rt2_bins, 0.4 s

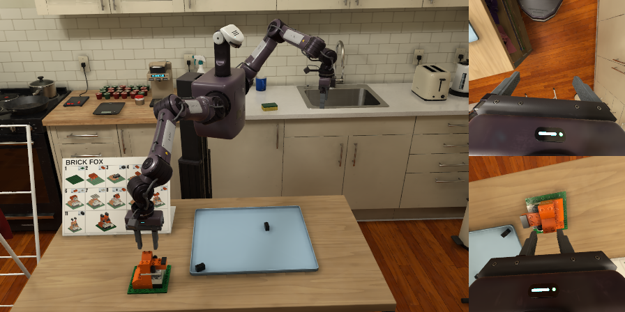R 66 -813 141, 0 0 -100, -97 -25 0, 40. L 498 118 355, 0 0 -100, 0 100 0, 110. Base. Camera 674 -1755 993, -28 85 -44, 95 30 -2

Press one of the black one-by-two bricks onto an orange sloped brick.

0 162 148 123 128 128 73 203 128 128 128 128 128 128 0 128 128 128
